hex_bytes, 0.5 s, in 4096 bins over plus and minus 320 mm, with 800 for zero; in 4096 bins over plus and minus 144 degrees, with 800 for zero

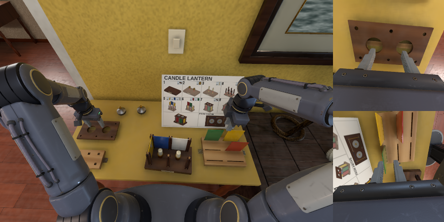R 271 532 344, -1 100 0, -6 0 -100, 22. L -380 655 428, 0 100 0, -100 0 4, 60. Base. Camera 1528, 0 78 62, 100 0 0

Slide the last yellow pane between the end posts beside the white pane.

97E7A8A2C7FF8007F5CC07FF7FC7FE800800800754800800800
